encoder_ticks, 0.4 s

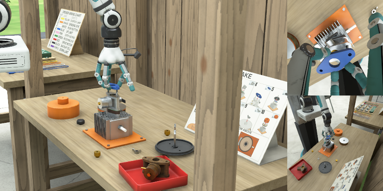R joints 6 24 126 -1 30 162, 473 -42 952, 0 -1 -100, -98 -22 0, 41, tips 0 -29 146, 96 -32 142, 17 23 146, -18 23 146, -90 -29 145. Torso joints 762. Base. Camera 31 -1671 1395, 32 91 -28, 94 -33 0
2113,2319,3486,2042,2385,3893,41,0,-29,146,96,-32,142,17,23,146,-18,23,146,-90,-29,145,762,0,0,2048

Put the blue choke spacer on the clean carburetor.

2113,2335,3484,2042,2371,3893,27,0,-22,143,96,-31,142,16,19,145,-16,17,144,-89,-29,145,762,0,0,2048
